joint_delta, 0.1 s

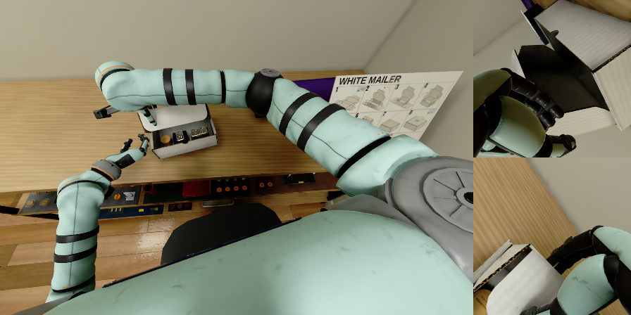R joints 84 8 -65 76 72 -107 113, 512 125 1023, 3 0 -100, 100 2 3, 49, tips 12 6 105, 17 67 105, 3 69 105. L joints -3 24 -4 126 68 -46 -97, 457 198 983, 97 2 -24, -2 100 0, 20, tips 12 -23 104, 17 -56 105, 3 -56 105. Torso joints 303. Base. Head -17 58. Camera 90 -19 1413, 44 -16 -88, -29 -96 2

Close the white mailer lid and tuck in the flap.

R493503482520456508520484t500506499i500499500m500500500 L501500500499500500500501t500500500i500500500m500501500 B500500500
